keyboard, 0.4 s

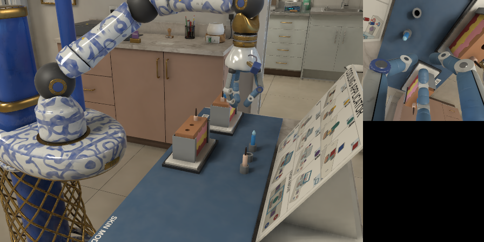R 156 313 831, -1 100 0, -93 -1 36, 22, tips 0 -19 147, 17 9 147, -16 9 147. Base. Camera 473, 0 41 91, 100 0 0

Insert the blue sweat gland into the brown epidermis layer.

> d39 f54 s3
